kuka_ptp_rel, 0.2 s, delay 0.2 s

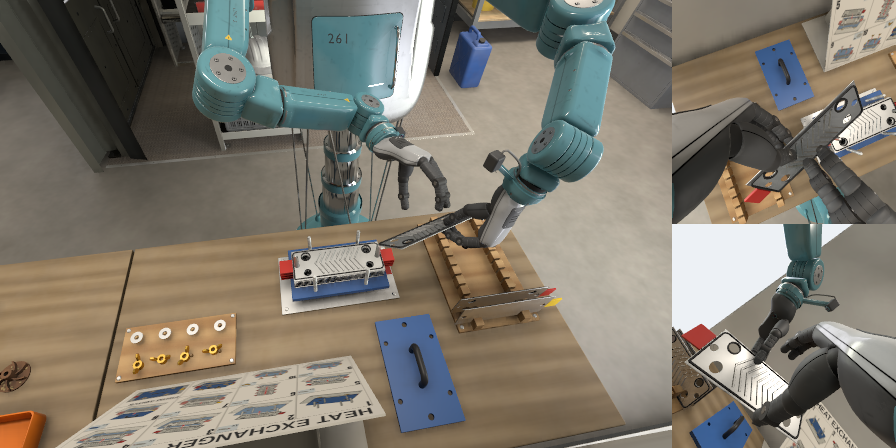R joints 76 11 -113 107 -18 -81 99, 481 64 242, 69 14 -71, 63 36 69, 86, tips 15 -4 124, 24 98 125, 6 98 125. L joints 89 22 -104 56 115 -69 46, 525 108 225, -61 -43 -66, -72 -4 70, 0, tips 15 -44 124, 23 -58 125, 6 -56 124. Torso joints 459. Base. Camera 885 -176 733, -61 11 -79, 16 99 2

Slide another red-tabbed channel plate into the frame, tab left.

R: PTP_REL {A1 -0.24, A2 -0.02, A3 -0.05, A4 -0.88, A5 -0.27, A6 0.72, A7 0.29}
R: GRIP(86.4)
L: PTP_REL {A1 -0.02, A2 -0.05, A3 0.00, A4 -0.09, A5 0.02, A6 -0.02, A7 -0.04}
